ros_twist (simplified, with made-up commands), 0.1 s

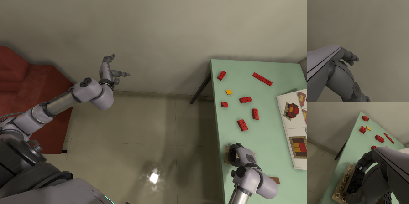R 449 -314 27, 0 0 -100, 94 33 0, 59, tips 14 9 124, 24 83 125, 5 83 124, -12 43 56, -28 40 50. L 463 400 246, 83 -5 -56, -23 -94 -25, 96, tips 15 12 123, 26 -106 124, 5 -106 125, -16 -106 122, -40 -102 103. Base. Camera 207 31 832, 30 20 -93, 56 -83 0

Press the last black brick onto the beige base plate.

right_twist: {linear: {x: 0.004, y: 0.001, z: -0.004}, angular: {x: 0.00, y: 0.00, z: 0.00}}
right_gripper: {position: 0.059}
right_thumb: {thumb_x: 0.000, thumb_y: 0.000, thumb_z: 0.000}
right_index: {index_x: 0.000, index_y: 0.000, index_z: 0.000}
right_middle: {middle_x: 0.000, middle_y: 0.012, middle_z: -0.008}
right_ring: {ring_x: 0.000, ring_y: 0.000, ring_z: 0.000}
right_little: {little_x: 0.000, little_y: 0.000, little_z: 0.000}
left_twist: {linear: {x: 0.000, y: 0.000, z: 0.000}, angular: {x: 0.00, y: 0.00, z: 0.00}}
left_gripper: {position: 0.096}
left_thumb: {thumb_x: 0.000, thumb_y: 0.000, thumb_z: 0.000}
left_index: {index_x: 0.000, index_y: 0.000, index_z: 0.000}
left_middle: {middle_x: 0.000, middle_y: 0.000, middle_z: 0.000}
left_ring: {ring_x: 0.000, ring_y: 0.000, ring_z: 0.000}
left_little: {little_x: 0.000, little_y: 0.000, little_z: 0.000}
cmd_vel: {linear: {x: 0.000, y: 0.000}, angular: {z: 0.00}}
